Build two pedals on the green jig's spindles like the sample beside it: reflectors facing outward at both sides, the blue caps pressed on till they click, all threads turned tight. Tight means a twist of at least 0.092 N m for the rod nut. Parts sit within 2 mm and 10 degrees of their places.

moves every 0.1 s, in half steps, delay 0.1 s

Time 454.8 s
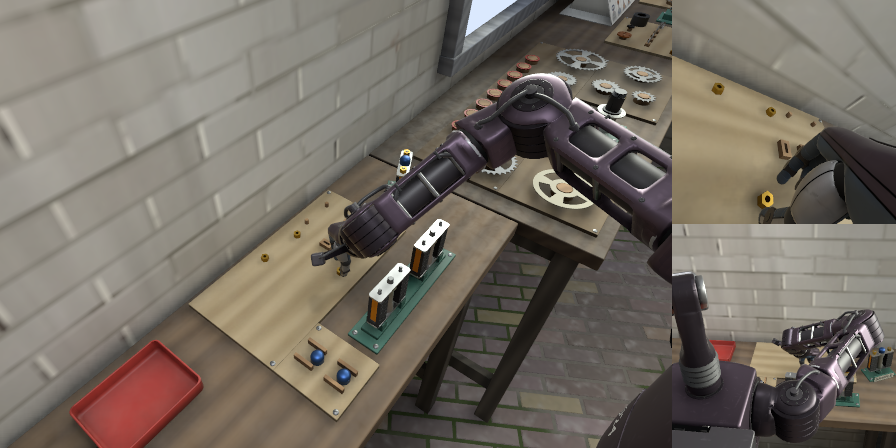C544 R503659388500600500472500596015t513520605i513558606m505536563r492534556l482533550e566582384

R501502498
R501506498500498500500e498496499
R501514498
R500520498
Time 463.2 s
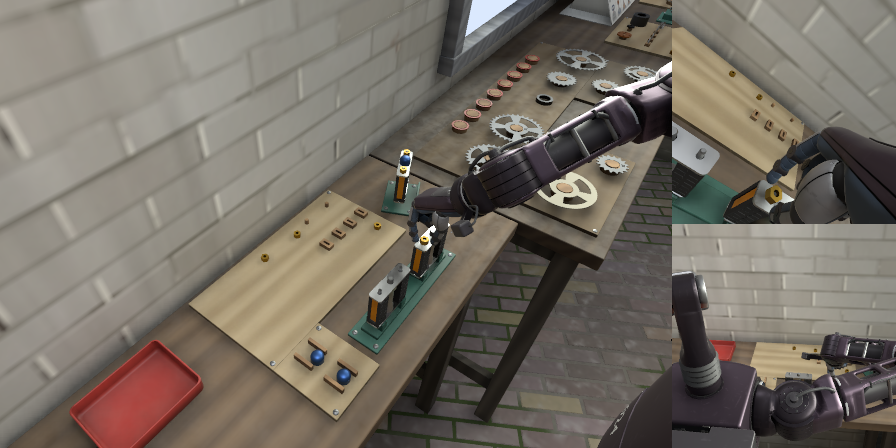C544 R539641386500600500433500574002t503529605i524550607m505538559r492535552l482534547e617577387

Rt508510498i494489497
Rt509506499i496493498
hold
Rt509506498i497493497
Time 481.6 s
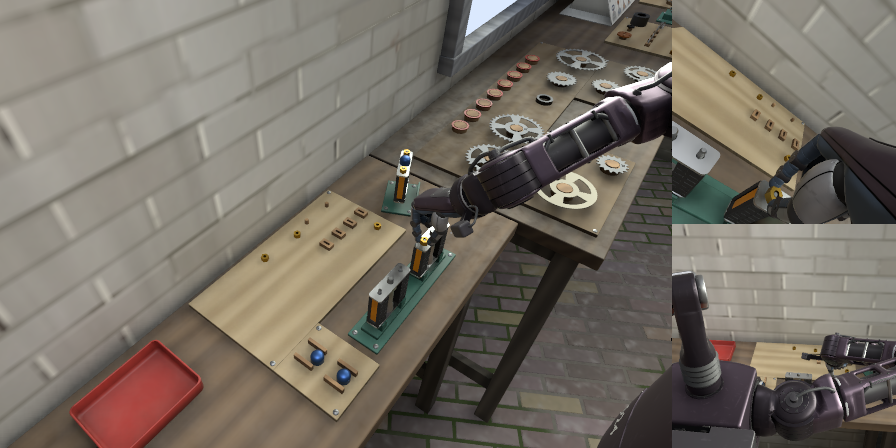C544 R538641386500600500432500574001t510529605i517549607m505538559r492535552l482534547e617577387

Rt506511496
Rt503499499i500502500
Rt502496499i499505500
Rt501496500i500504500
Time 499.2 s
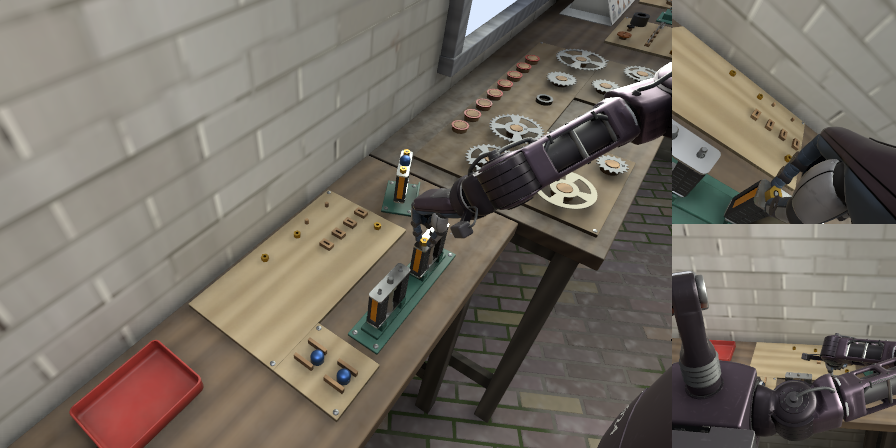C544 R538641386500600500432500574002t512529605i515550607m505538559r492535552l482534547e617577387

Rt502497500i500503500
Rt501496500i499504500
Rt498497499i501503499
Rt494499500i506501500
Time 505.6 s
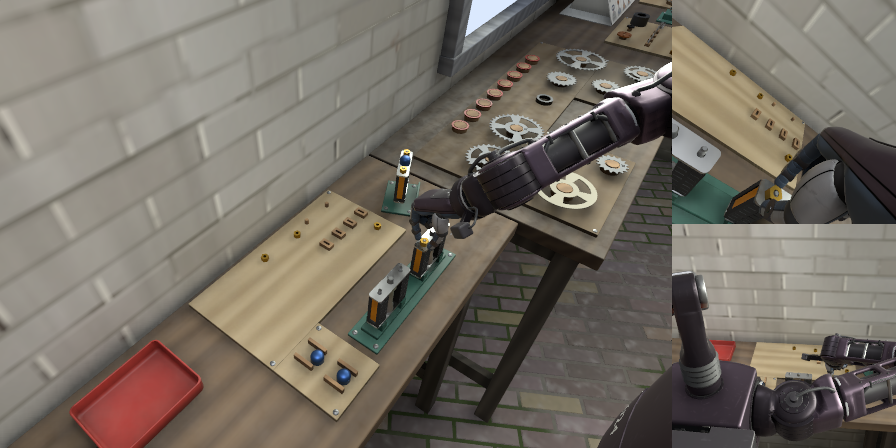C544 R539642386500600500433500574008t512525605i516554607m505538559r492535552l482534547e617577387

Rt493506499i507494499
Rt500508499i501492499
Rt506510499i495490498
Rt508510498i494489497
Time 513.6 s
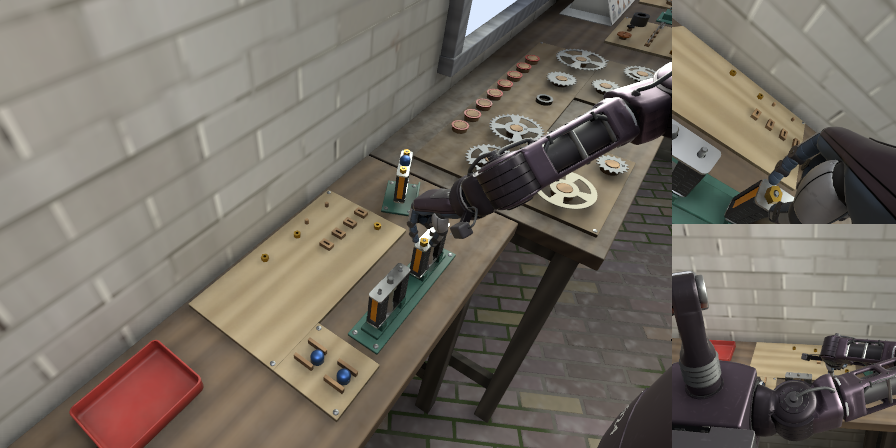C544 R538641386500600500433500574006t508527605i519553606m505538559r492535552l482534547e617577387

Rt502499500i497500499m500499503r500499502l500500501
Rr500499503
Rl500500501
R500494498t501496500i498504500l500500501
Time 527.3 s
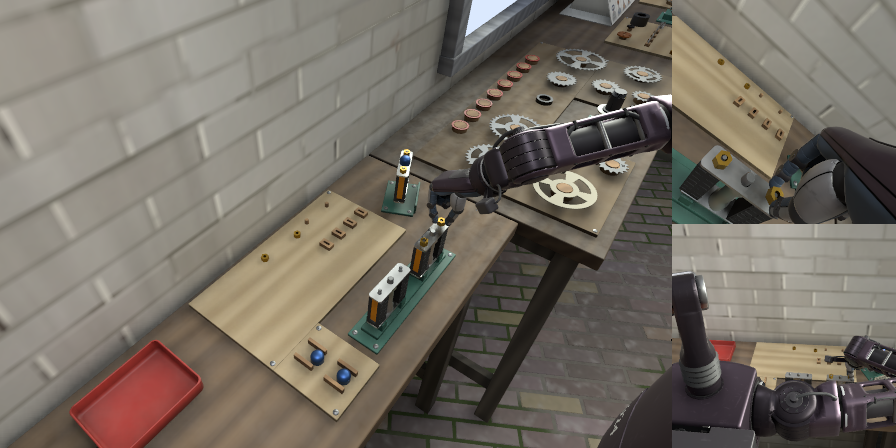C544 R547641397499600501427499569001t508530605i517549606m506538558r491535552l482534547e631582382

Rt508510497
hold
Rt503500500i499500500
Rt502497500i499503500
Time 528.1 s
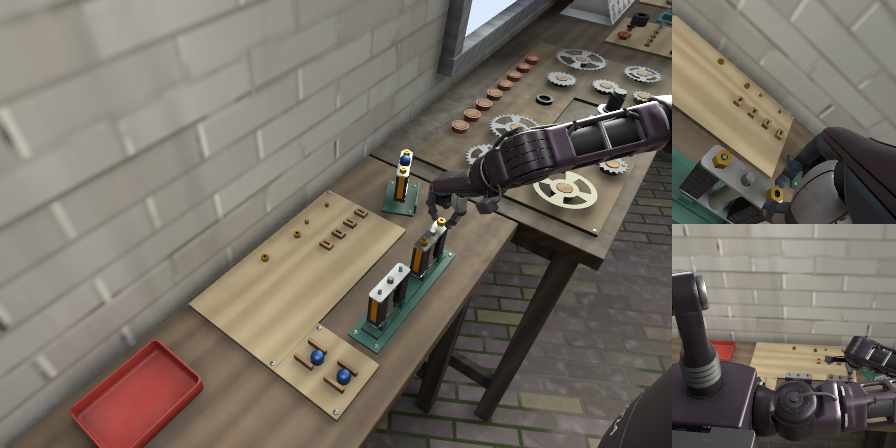C544 R547641397499600501427499569008t512525604i513553606m506538558r491535552l482534547e631582382

Rt490505500i510495500
Rt495506500i504494500
Rt502508500i499492499
Rt508510499i495490497
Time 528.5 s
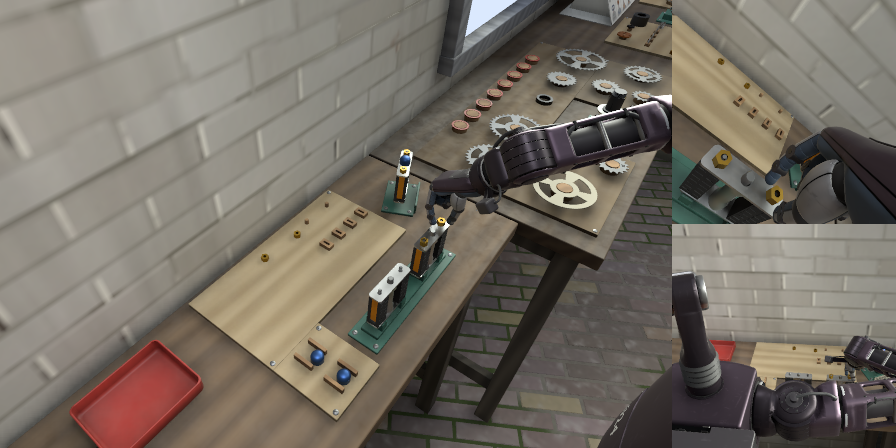C544 R547641397499600501427499569000t503531605i523547606m506538558r491535552l482534547e631582382

Rt508510498i495490497
Rt508506499i496494498
Rt509505499
Rt509506498i497493497
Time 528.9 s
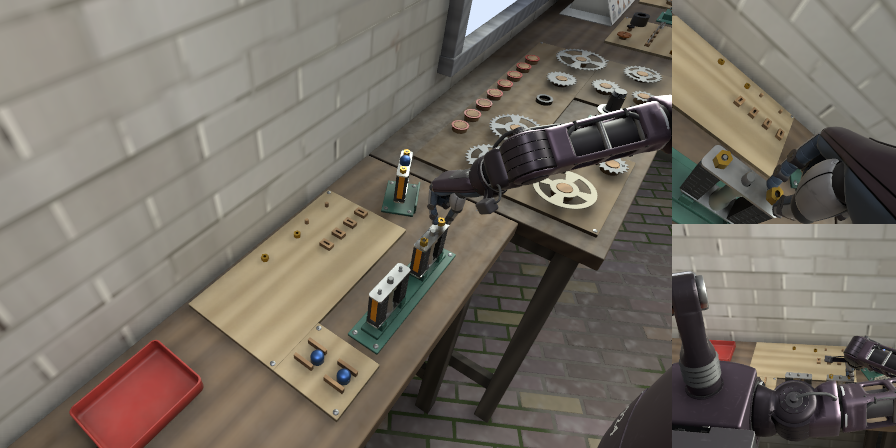C544 R547641397499600501427499569000t505532605i520547606m506538558r491535552l482534547e631582382

Rt509507498i497493497
Rt509508497i497492496
Rt508509497i497491497
hold
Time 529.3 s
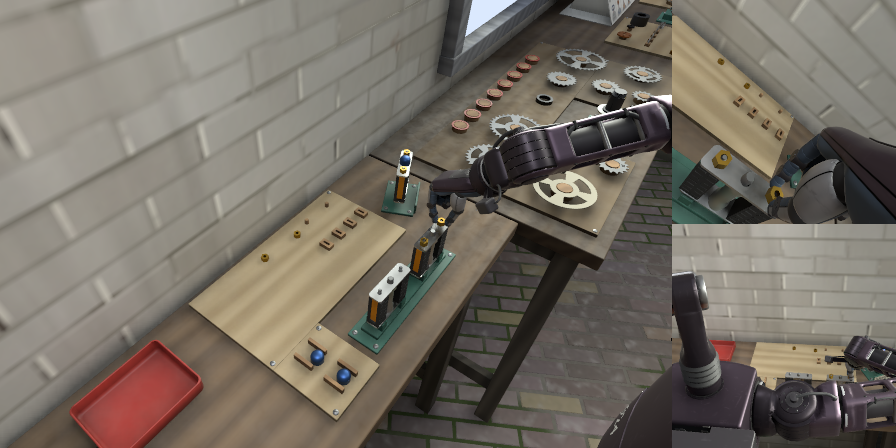C544 R547641397499600501427499569001t509530605i517549606m506538558r491535552l482534547e631582382

hold
Rt506511496
Rt502498499i498502499
Rt502495499i498505499
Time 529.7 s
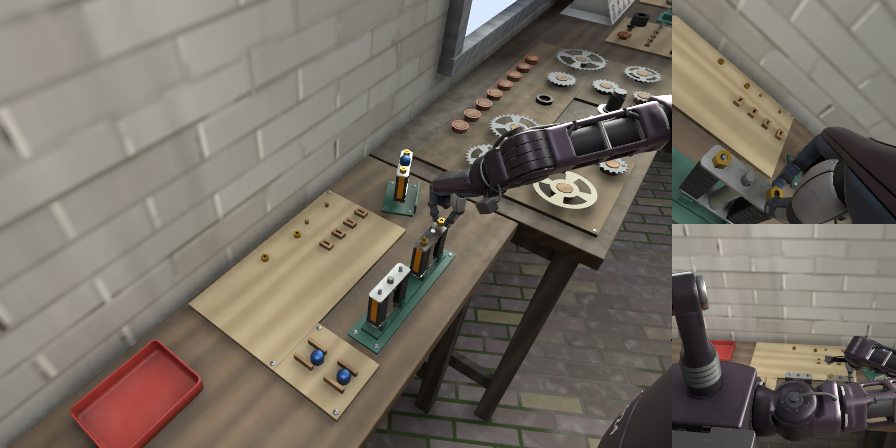C544 R547641397499600501427499569002t512529605i514550606m506538558r491535552l482534547e631582382

Rt500496500i499504500
Rt496498500i504502500
Rt491501500i508499500
Rt489505500i510496500
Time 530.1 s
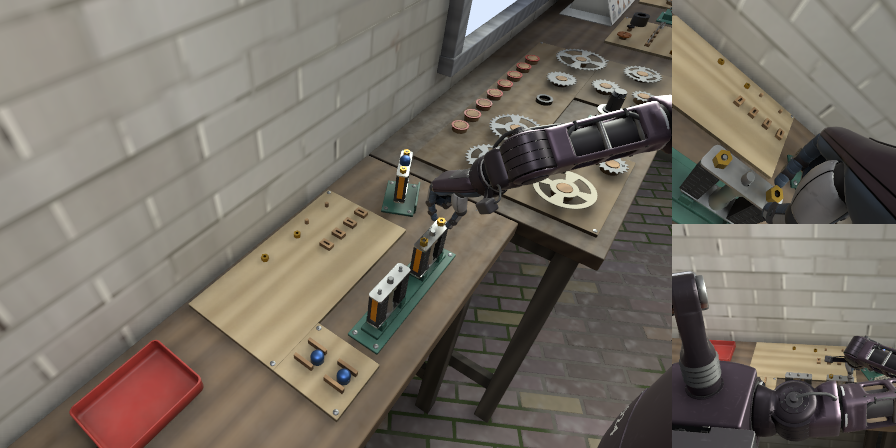C544 R547641397499600501427499569009t511525604i515554606m506538558r491535552l482534547e631582382

Rt493506500i507495500
Rt499507500i501493499
Rt506509499i497490498
Rt508510499i495489497
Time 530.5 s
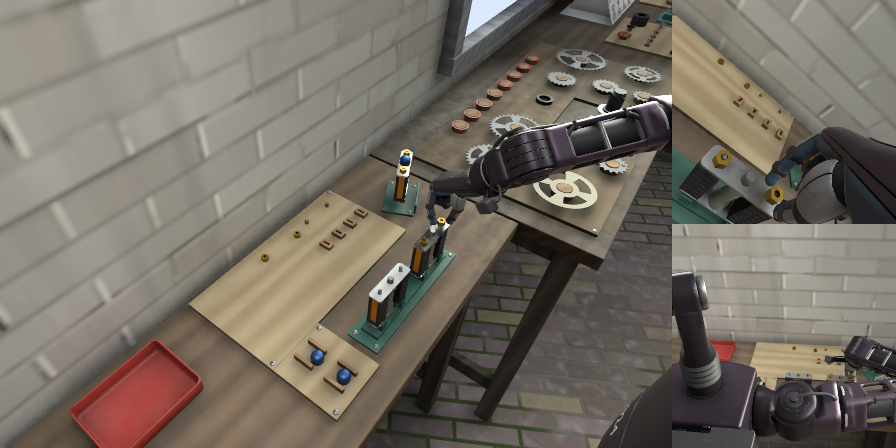C544 R547641397499600501427499569000t503531605i522547606m506538558r491535552l482534547e631582382

Rt509506499i496493498
hold
hold
Rt509507498i497493497
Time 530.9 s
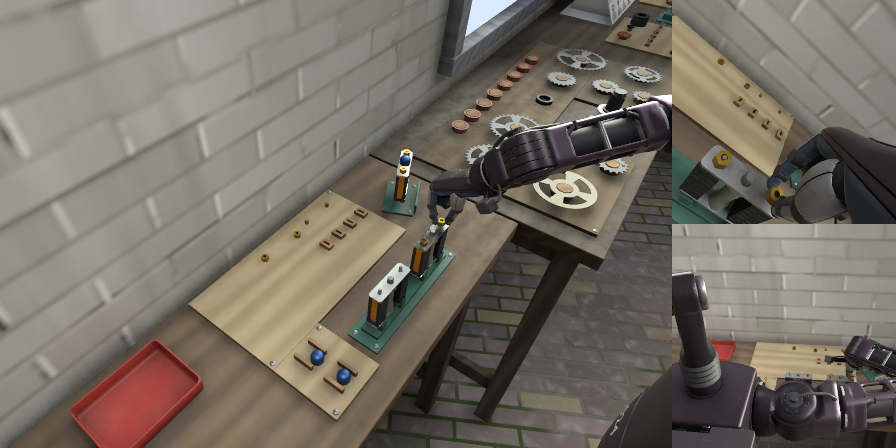C544 R547641397499600501427499569000t506531605i520547606m506538558r491535552l482534547e631582382

Ri496492496
Rt509509497
Ri497491496
hold
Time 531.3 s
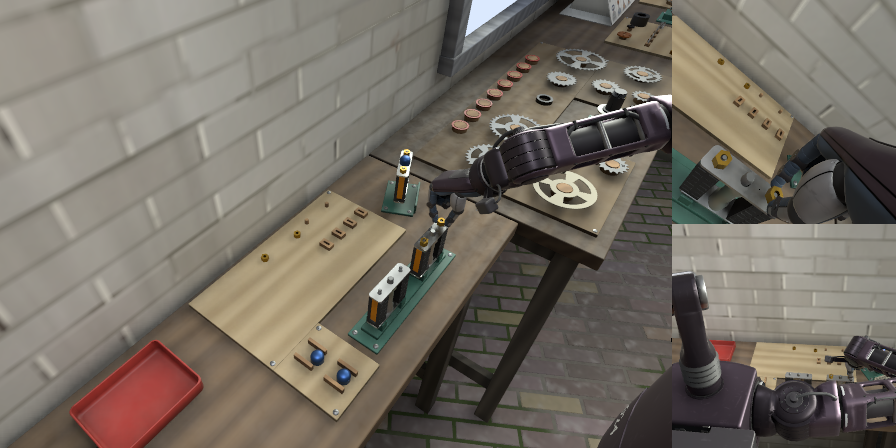C544 R547641397499600501427499569002t510529605i516549606m506538558r491535552l482534547e631582382

Rt506511496
Rt502499499i499501500
Rt502496499i499504500
Rt501496500i499504500
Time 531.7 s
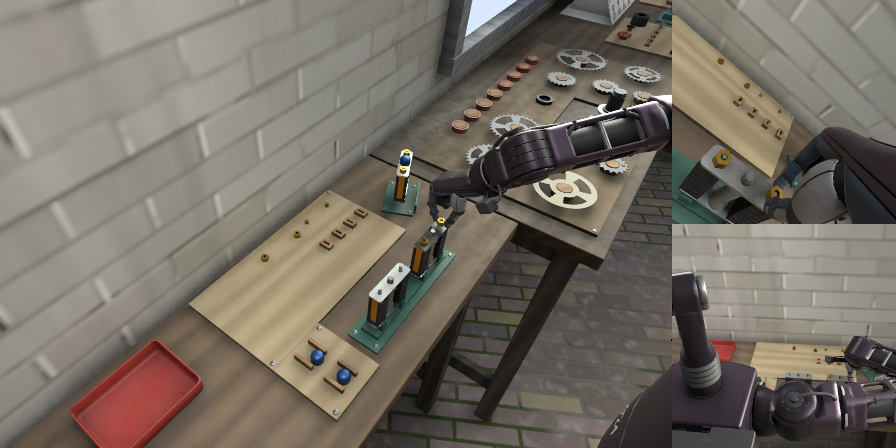C544 R547641397499600501427499569004t512528605i513551606m506538558r491535552l482534547e631582382

Rt497497500i502503500
Rt493500500i507500500
Rt490503500i510497500
Rt491505500i509495500
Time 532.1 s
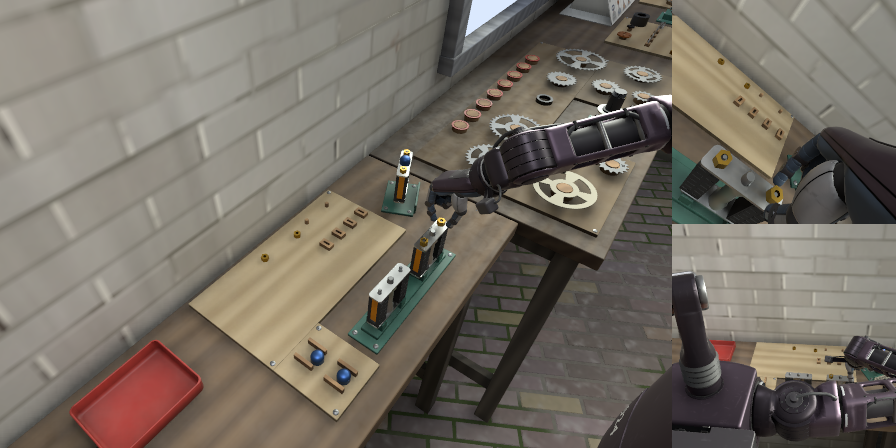C544 R547641397499600501427499569007t507526605i519553606m506538558r491535552l482534547e631582382

Rt496507500i503494499
Rt503509499i498491498
Rt508511498i495489497
Rt509507499i495492498
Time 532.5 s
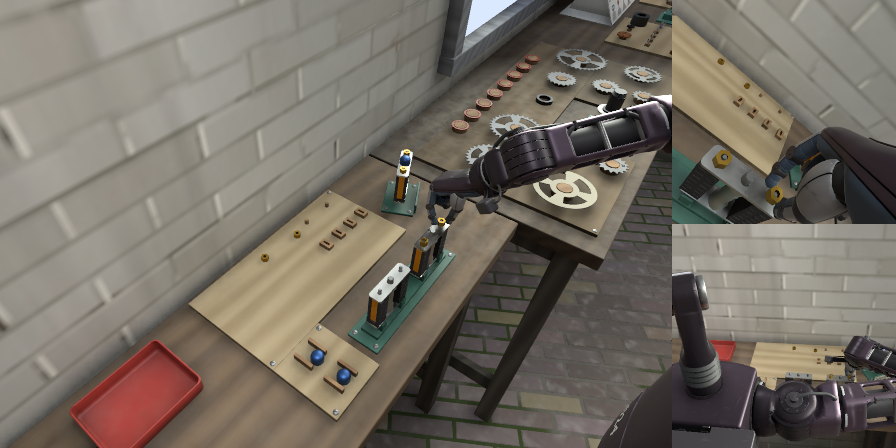C544 R547641397499600501427499569000t504533604i522546605m506538558r491535552l482534547e631582382

Ri496494498
Rt509506499
Ri497493497
Rt509507498
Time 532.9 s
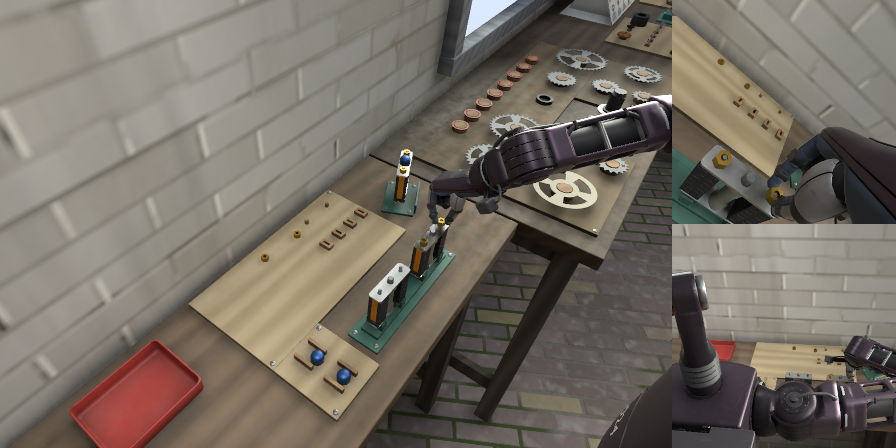C544 R547641397499600501427499569000t506531605i519548606m506538558r491535552l482534547e631582382

Rt509508497i497492497
Ri497491497
Rt507510496
hold
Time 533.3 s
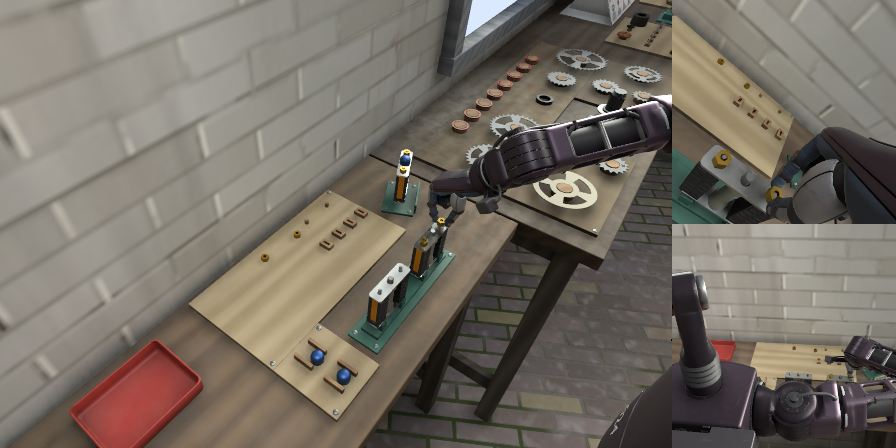C544 R547641397499600501427499569002t510529605i515549606m506538558r491535552l482534547e631582382

Rt503500500i499500500
Rt502497500i499503500
Rt502496500i499504500
Rt499497499i500503499
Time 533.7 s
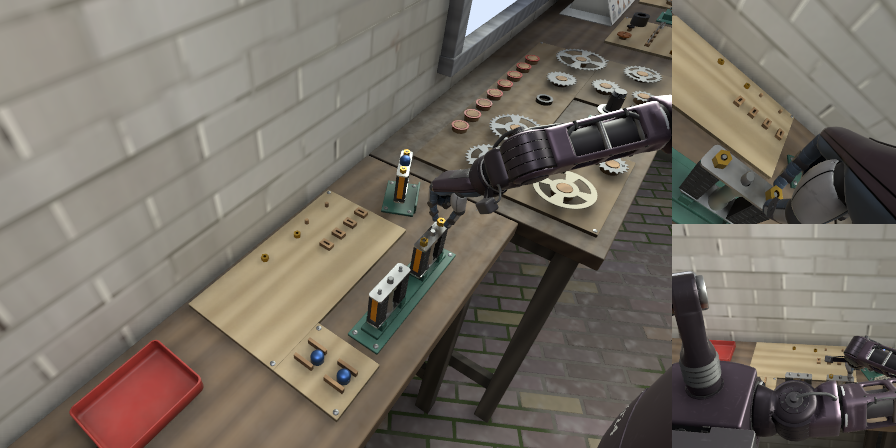C544 R547641397499600501427499569005t513527605i513552606m506538558r491535552l482534547e631582382

Rt495499500i505501500
Rt490502500i509498500
Rt490505500i510496500
Rt494506500i506495499
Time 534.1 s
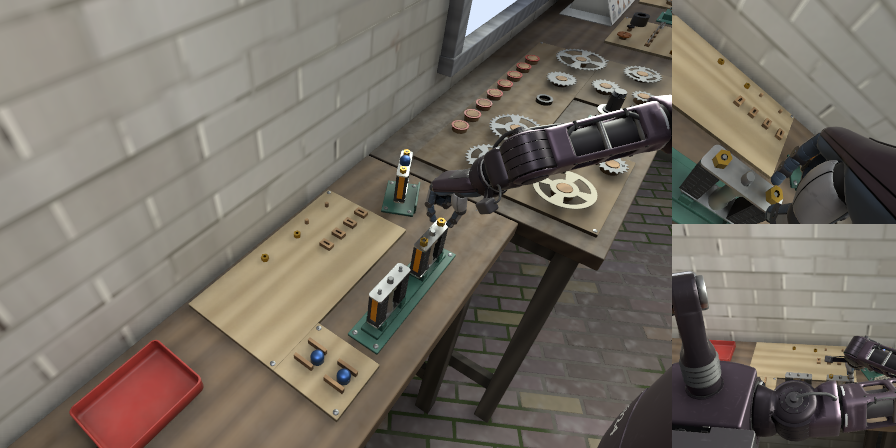C544 R547641397499600501427499569007t506526605i520553606m506538558r491535552l482534547e631582382

Rt501508500i500493499
Rt506510499i495490498
Rt508510498i494489497
Rt509506499i496493498
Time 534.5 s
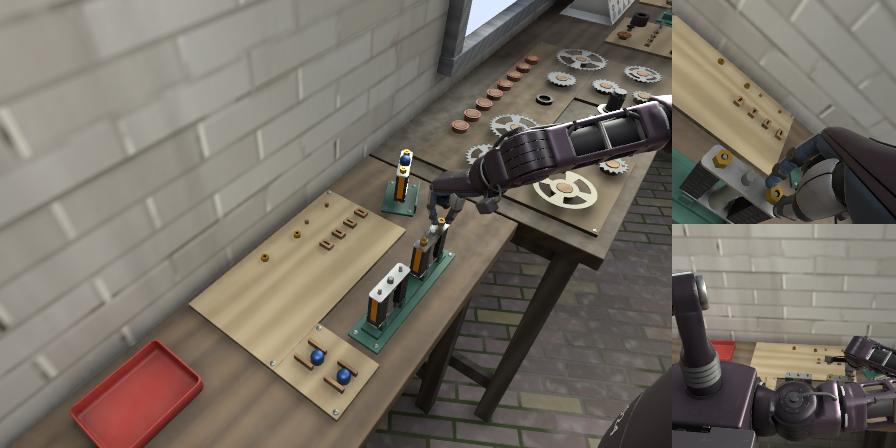C544 R547641397499600501427499569000t504533605i521546606m506538558r491535552l482534547e631582382

hold
R500500498t509506498
Ri497492497
Rt508508497i496492496
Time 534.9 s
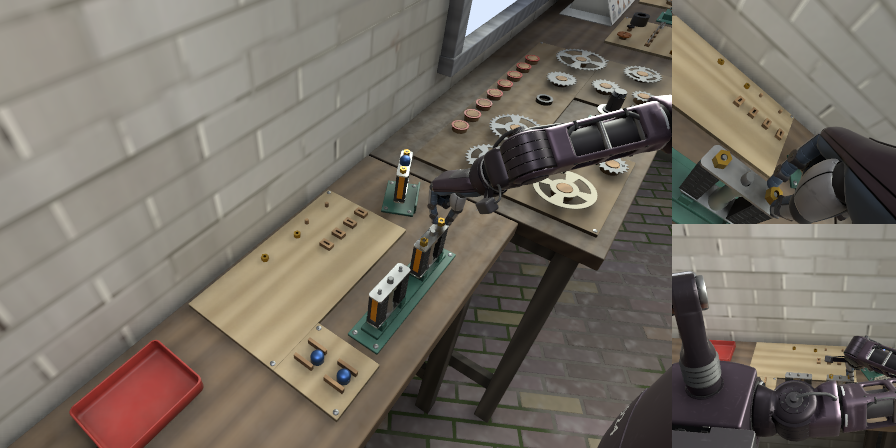C544 R547641397499600501427499569000t507531605i520548606m506538558r491535552l482534547e631582382

Rt508509497
Rt508510497i497491496
R500500498
Ri500490497
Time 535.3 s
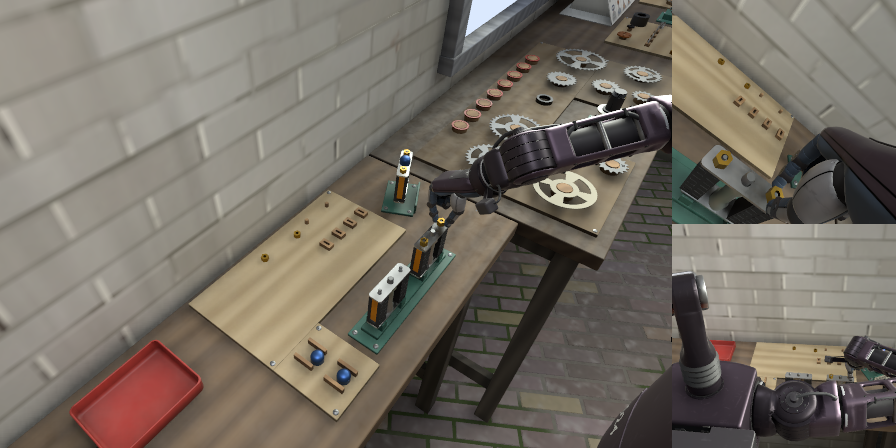C544 R547641397499600501427499569002t511529605i514550606m506538558r491535552l482534547e631582382

Rt502499499i499501500
Rt502496499i500504500
Rt501495500i500504500
Rt497497500i503503500
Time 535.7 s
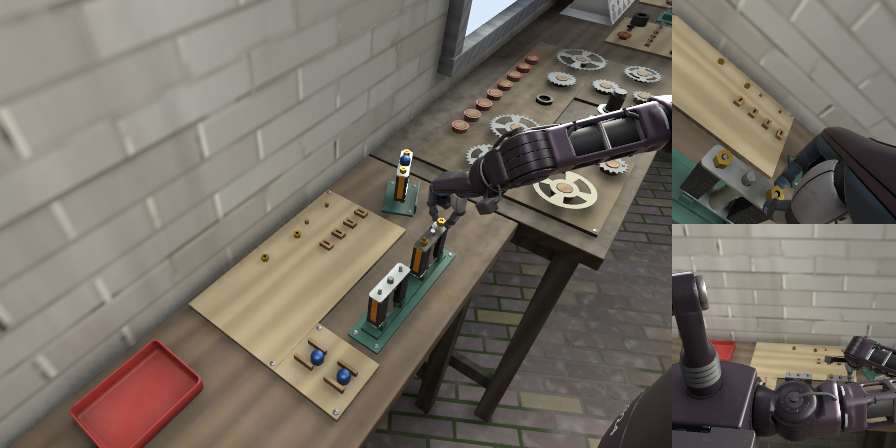C544 R547641397499600501427499569007t513526604i513553606m506538558r491535552l482534547e631582382

Rt491500500i507500500
Rt489504500i510496500
Rt492506500i508494500
Rt498507500i502493499
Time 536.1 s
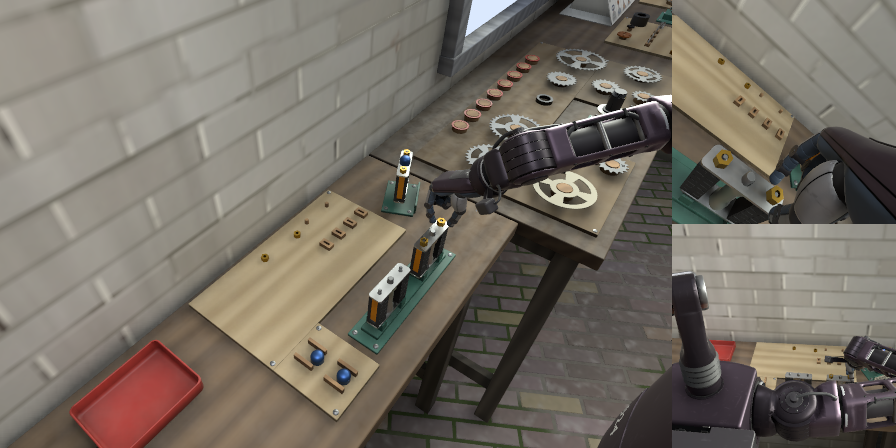C544 R547641397499600501427499569004t503528605i523551606m506538558r491535552l482534547e631582382

Rt505509499i497491498
Rt508511498i495490497
Rt509507499i496493498
hold
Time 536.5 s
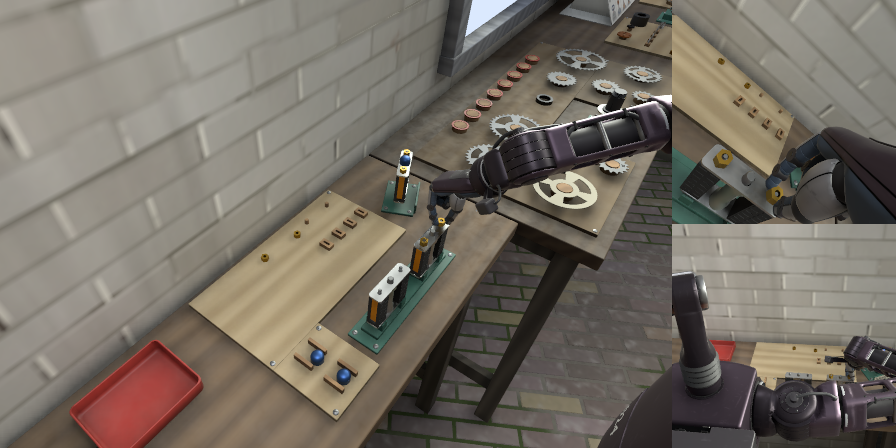C544 R547641397499600501427499569000t504533604i521546606m506538558r491535552l482534547e631582382

Rt509506499
Ri497493497
Rt508508497i496492496
Rt509508497
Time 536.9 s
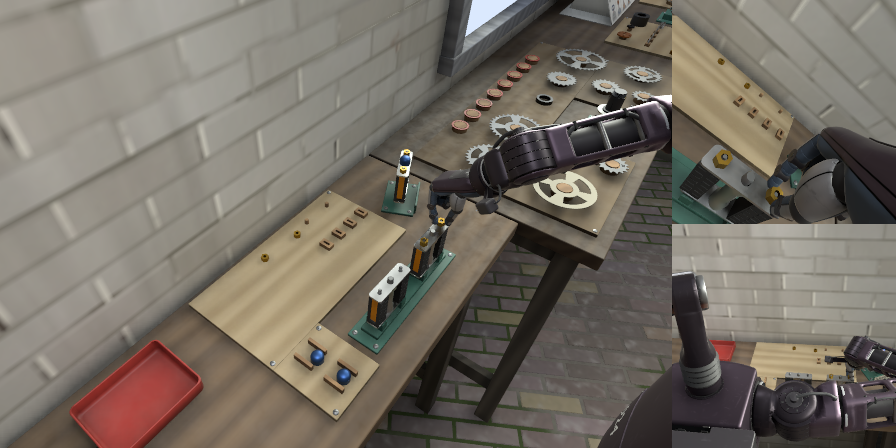C544 R547641397499600501427499569000t507531605i518548606m506538558r491535552l482534547e631582382

Ri497491496
Rt508510497i498491497
hold
Rt503500499i499501500
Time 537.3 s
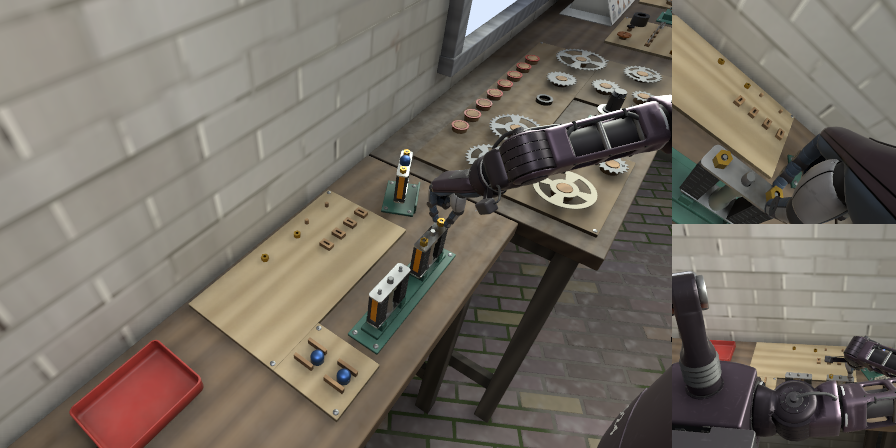C544 R547641397499600501427499569002t512529605i514550606m506538558r491535552l482534547e631582382

Rt501497499i499503500
Rt501496500i500504500
Rt498497500i502503500
Rt493499500i506501500
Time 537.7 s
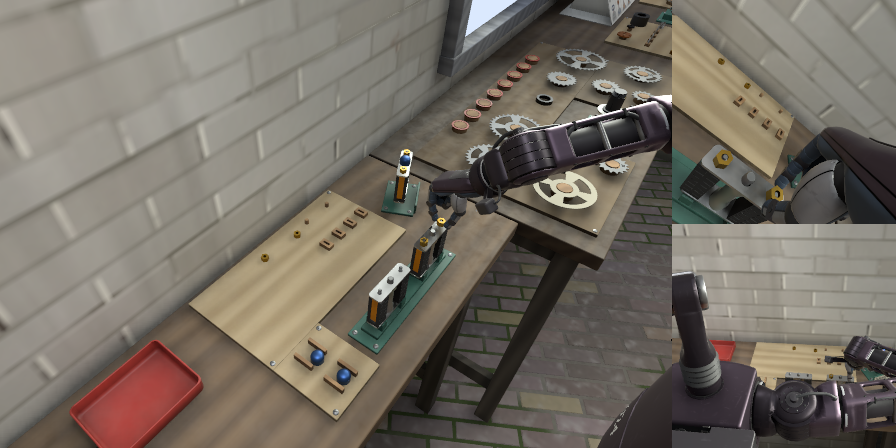C544 R547641397499600501427499569007t513526605i513553606m506538558r491535552l482534547e631582382

Rt490502500i509498500
Rt490505500i509495500
Rt495506500i504494500
Rt502509499i499492498
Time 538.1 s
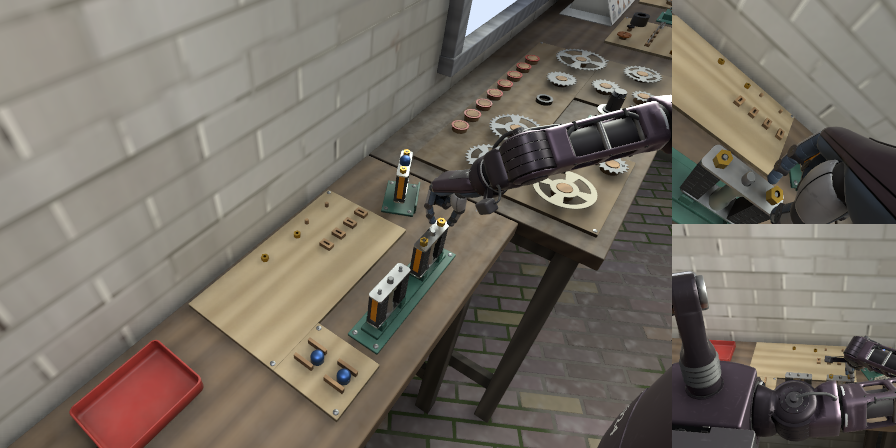C544 R547641397499600501427499569003t502529605i523550606m506538558r491535552l482534547e631582382

Rt507510498i495490497
Rt508510498i495490497
Rt509505499i497494498
Rt509505499i497494498
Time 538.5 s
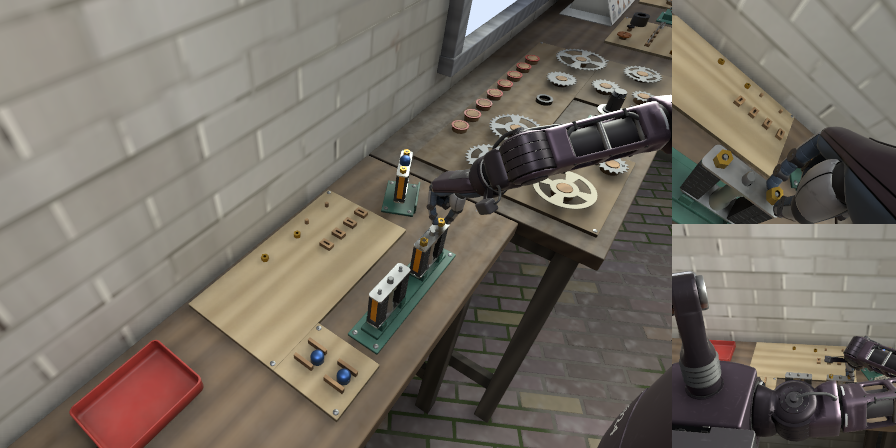C544 R547641397499600501427499569000t504533604i520546606m506538558r491535552l482534547e631582382

hold
Rt509507498i497493497
Rt508508497i497492496
Rt508509497
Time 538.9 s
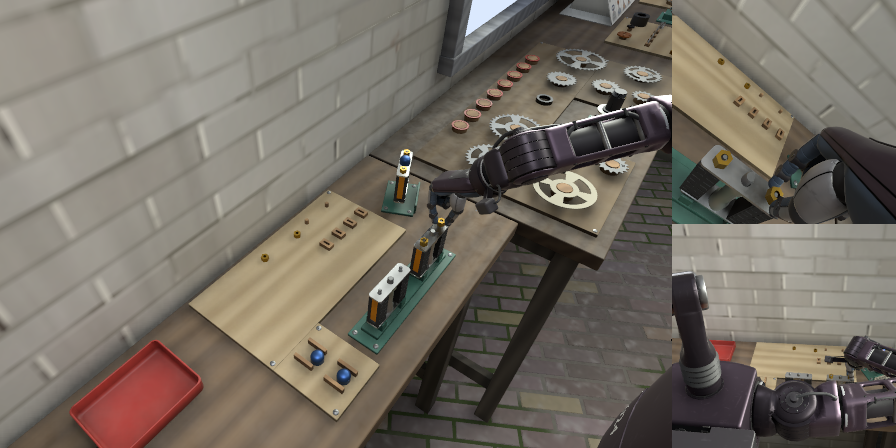C544 R547641397499600501427499569001t508530605i517548606m506538558r491535552l482534547e631582382

Rt508510497i498491497
hold
Ri499490497
Rt503498500i498502500
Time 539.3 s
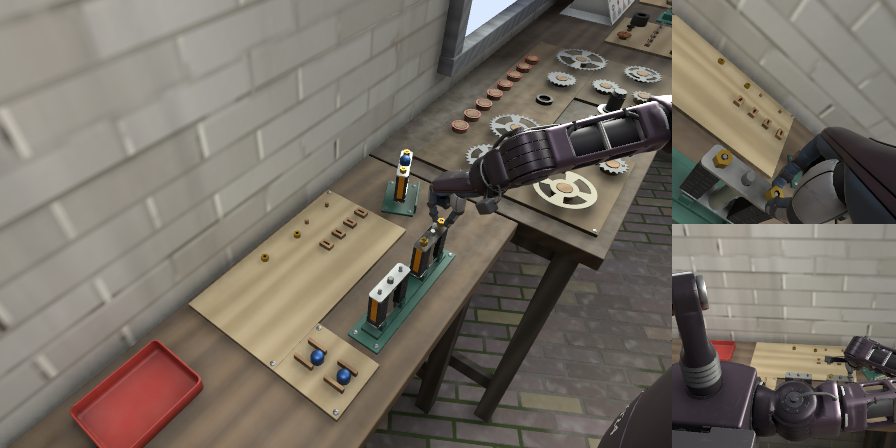C544 R547641397499600501427499569002t511529605i515550606m506538558r491535552l482534547e631582382

Rt502495500i498505500
Rt500496500i500504500
Rt495498500i504502500
R500500498t491501500i508499500
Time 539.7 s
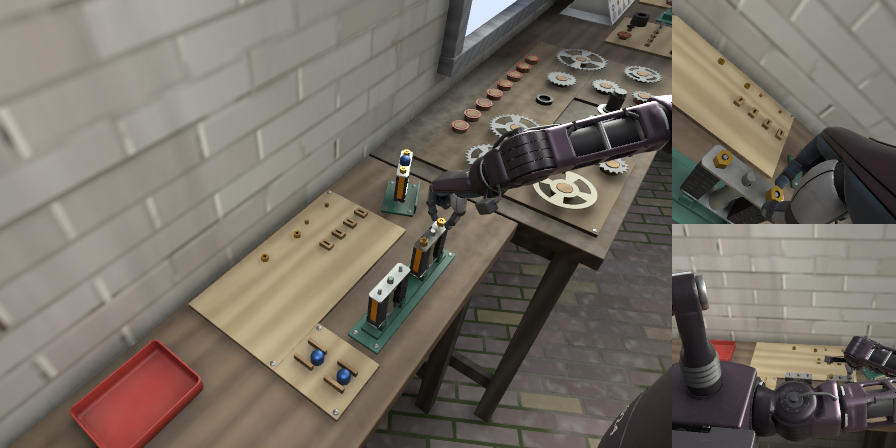C544 R547641397499600501427499569008t512525605i514554606m506538558r491535552l482534547e631582382

Rt490504500i510496500
Rt493506499i507495499
Rt499508499i501493499
Rt505510499i496490498
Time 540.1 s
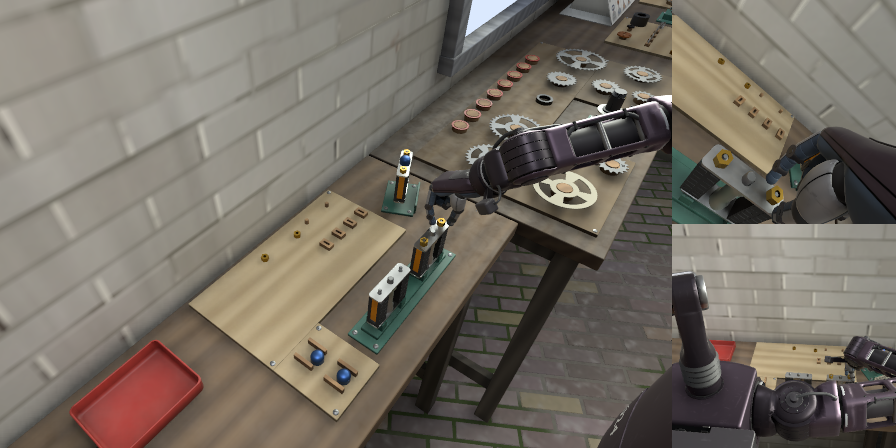C544 R547641397499600501427499569000t502530605i523549606m506538558r491535552l482534547e631582382

Rt509510498i495489497
Rt509506499i496493498
hold
Rt509506499
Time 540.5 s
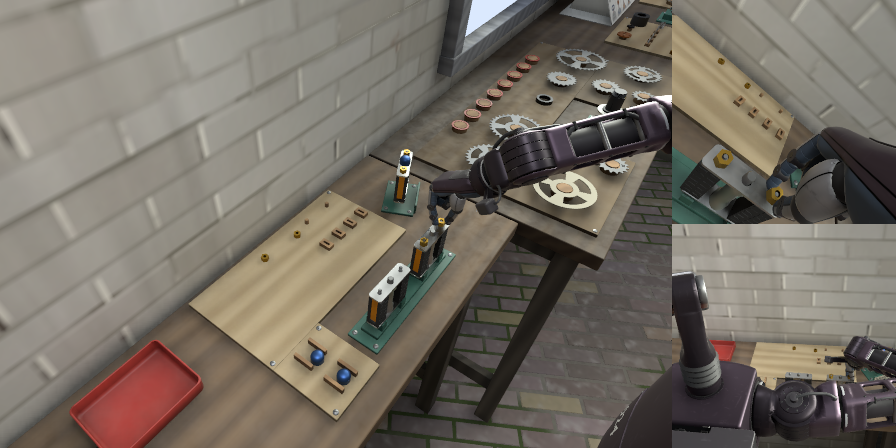C544 R547641397499600501427499569000t505532605i520547606m506538558r491535552l482534547e631582382

Ri497493497
Rt509508497i497492496
Ri497492496
Rt508509496i497491496
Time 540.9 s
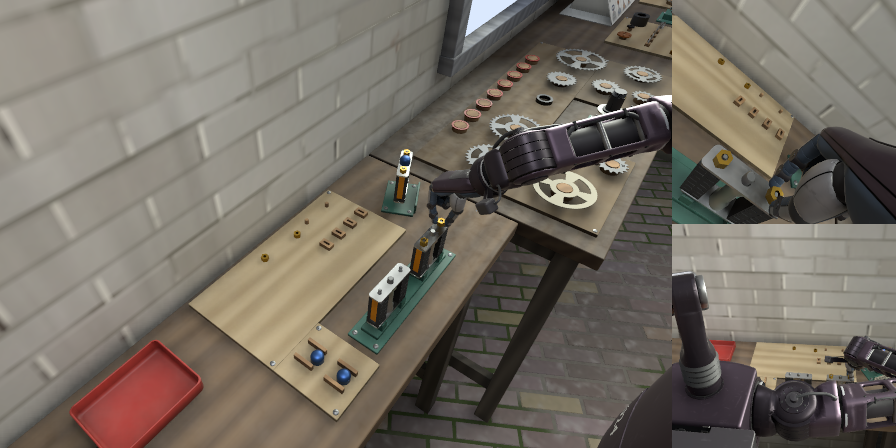C544 R547641397499600501427499569001t509530605i517549606m506538558r491535552l482534547e631582382

hold
Rt507511497i499490497
Rt503499500i499501500
Rt502496500i499504500
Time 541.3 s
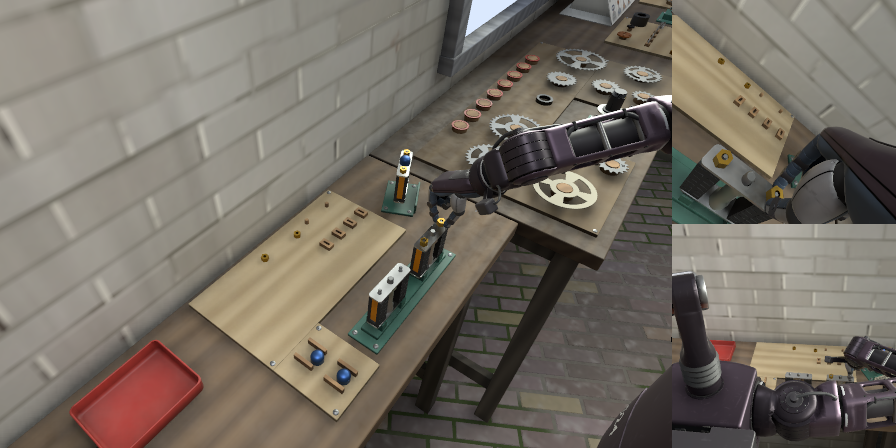C544 R547641397499600501427499569003t512529605i513550606m506538558r491535552l482534547e631582382

Rt501496500i499504500
Rt497497500i502503500
Rt493500500i507500500
Rt489503500i510497500
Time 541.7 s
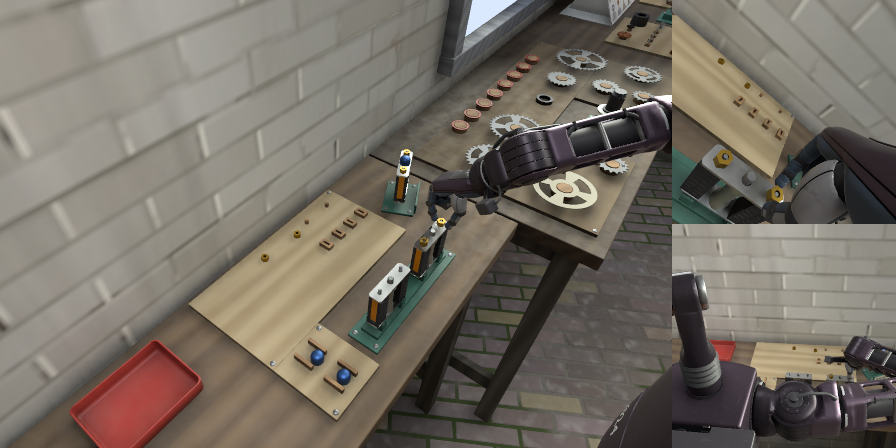C544 R547641397499600501427499569009t512525605i514554606m506538558r491535552l482534547e631582382

Rt490505500i509495500
Rt496507499i503494499
Rt504509499i498491498
Rt509511498i495489497
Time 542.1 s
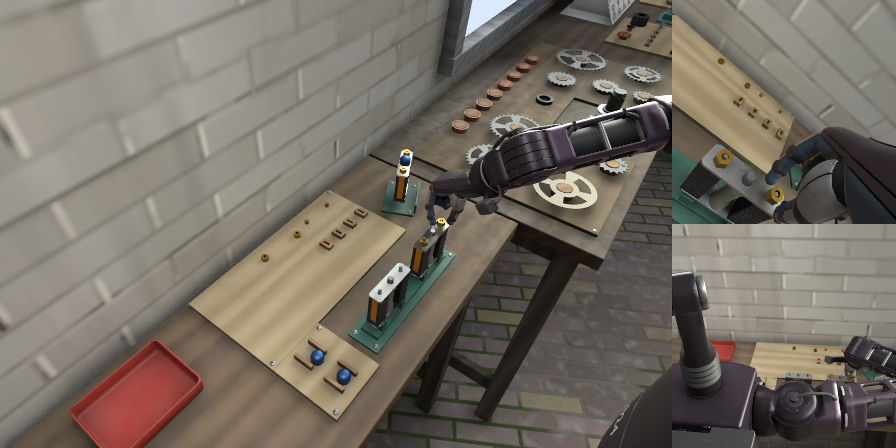C544 R547641397499600501427499569000t502531605i523548606m506538558r491535552l482534547e631582382

Rt510506499i496493498
hold
Ri497494498
Rt508507498i497493497
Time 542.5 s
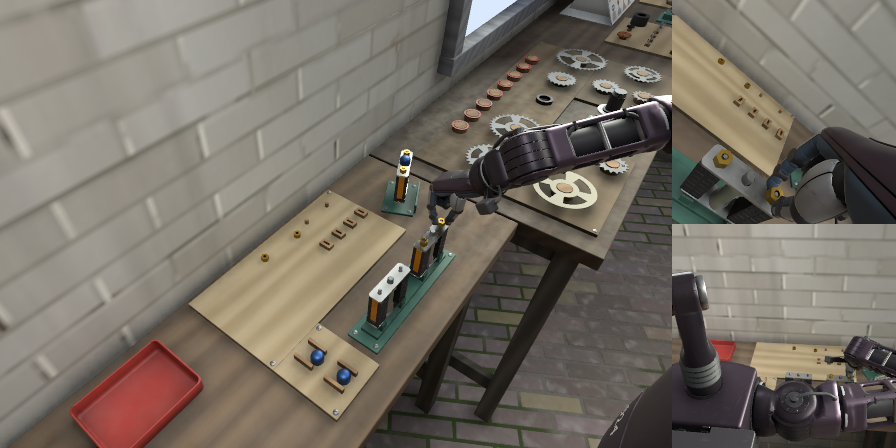C544 R547641397499600501427499569000t506532605i520547606m506538558r491535552l482534547e631582382

Rt508508498i496493497
Rt508508497
Rt509509497i497491497
hold
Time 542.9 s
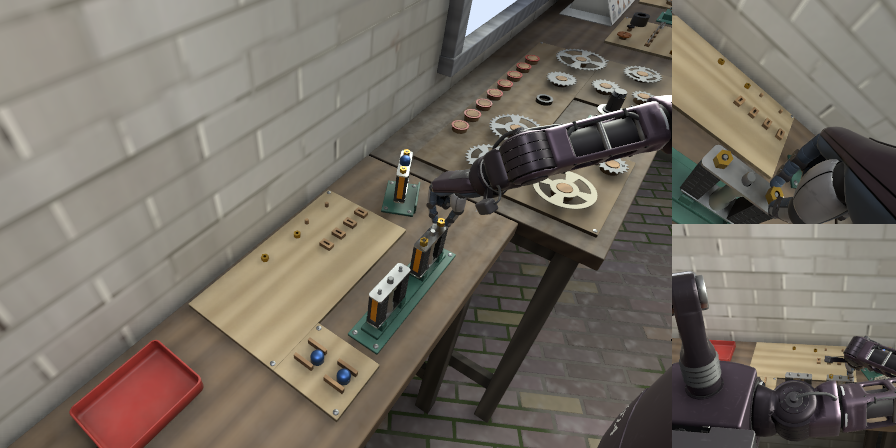C544 R547641397499600501427499569001t509530605i516549606m506538558r491535552l482534547e631582382

Ri499490497
Rt503500500i498500500
Rt502497500i498503500
Rt502495499i499504499
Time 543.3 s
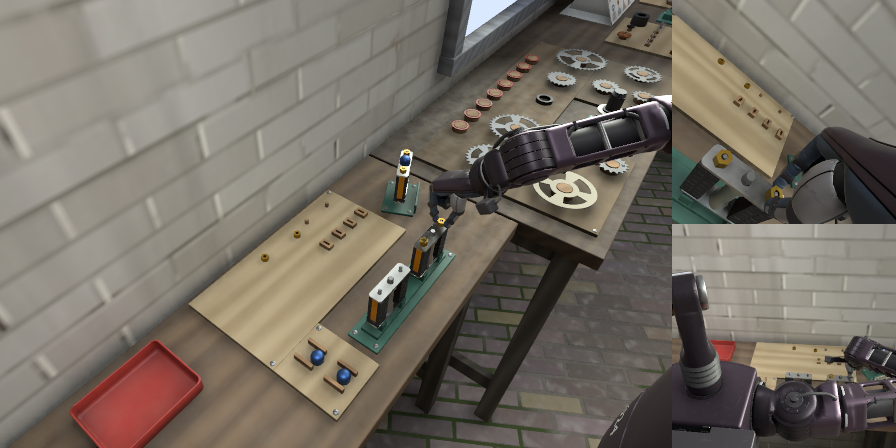C544 R547641397499600501427499569005t513528605i513551607m506538558r491535552l482534547e631582382

Rt500496499i501503499
Rt494498500i505501500
Rt490502500i509498500
Rt489505500i510496500
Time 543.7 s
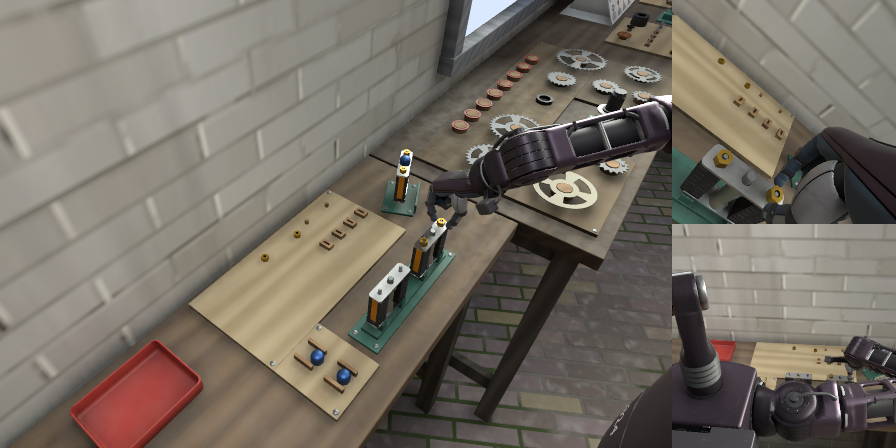C544 R547641397499600501427499569009t510524605i516554606m506538558r491535552l482534547e631582382

Rt494507500i506495500
Rt501508500i500493499
Rt507510499i495490498
Rt509510499i495489497
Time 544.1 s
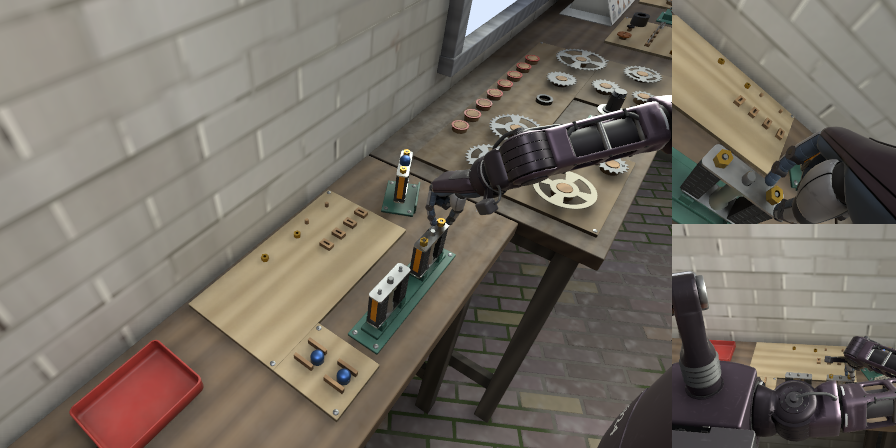C544 R547641397499600501427499569000t504532605i522546605m506538558r491535552l482534547e631582382

Rt509506499i496493498
hold
Rt509506498
Ri497493497
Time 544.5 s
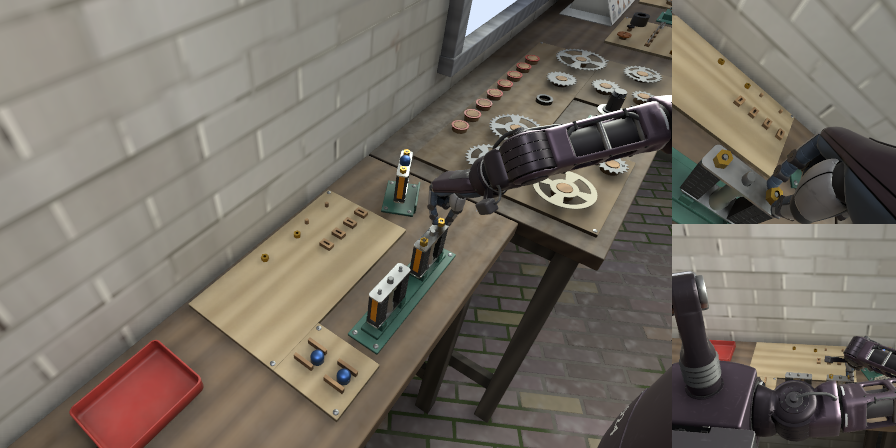C544 R547641397499600501427499569000t506531605i520547606m506538558r491535552l482534547e631582382

Rt508508497i496492496
Rt508509497
Rt508510497
R500500498i499490497
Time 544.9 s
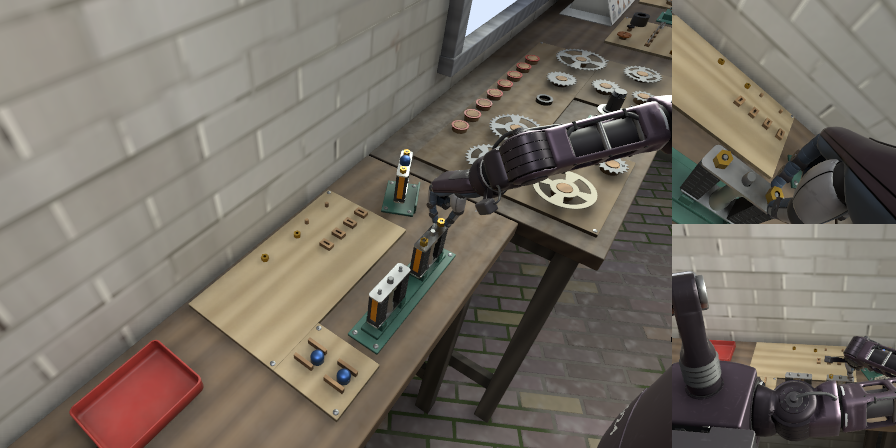C544 R547641397499600501427499569002t510529605i515549606m506538558r491535552l482534547e631582382

hold
Rt502499500i498502500
Rt502496500i499504500
Rt501495499i499504499
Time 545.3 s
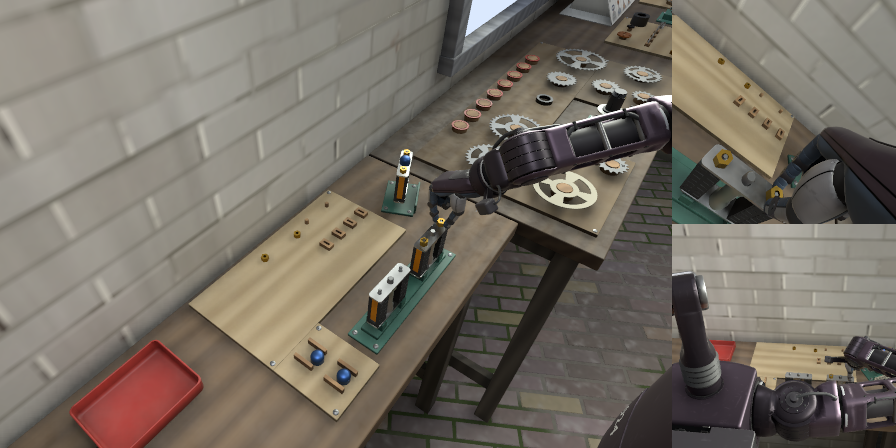C544 R547641397499600501427499569004t512528605i513551606m506538558r491535552l482534547e631582382

Rt497497499i503503499
Rt492500500i508500500
Rt489504500i510497500
Rt492506500i508494500
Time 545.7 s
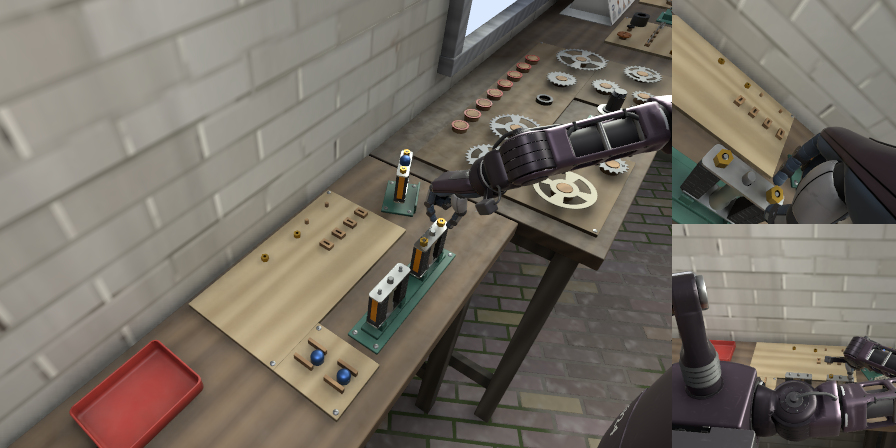C544 R547641397499600501427499569007t506526605i520553606m506538558r491535552l482534547e631582382

Rt498507499i502493499
Rt505509499i497491498
Rt508510499i495490498
Rt509507500i496493499
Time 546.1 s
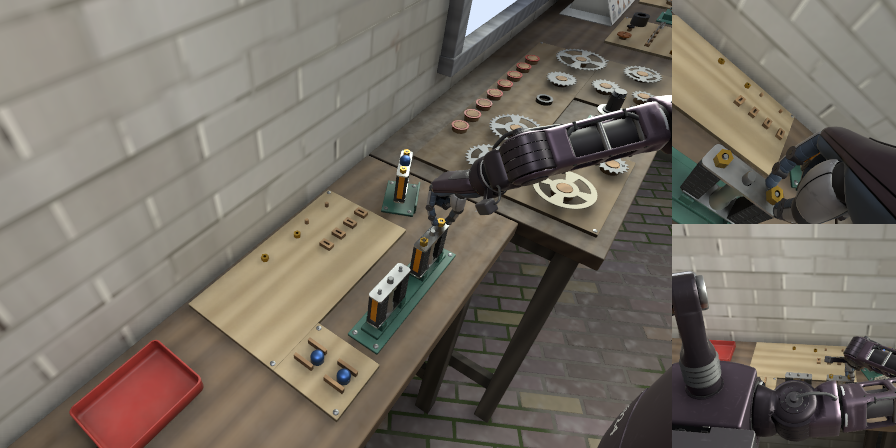C544 R547641397499600501427499569000t504532604i522546605m506538558r491535552l482534547e631582382

Ri497494498
Rt509506498i497494497
Ri497493497
Rt508508497i496492497
